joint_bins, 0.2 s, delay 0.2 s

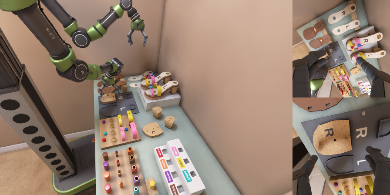R joints -37 12 64 27 -105 57, 357 28 877, -2 -15 -99, 96 -29 2, 119, tips 0 -68 146, 12 67 147, -12 67 147. L joints -11 24 105 19 -92 157, 604 81 1211, 0 0 -100, 75 -66 0, 74, tips 0 46 145, 12 -45 147, -12 -45 147. Torso joints 835. Base. Camera 188 -795 1539, 39 66 -64, 88 -47 5

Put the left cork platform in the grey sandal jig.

154 127 131 130 132 127 200 128 137 130 128 123 129 128 122 129 128 128 128 128 128 128 150 128 128 128 128 128 128 128 128 128 128 128 128 128
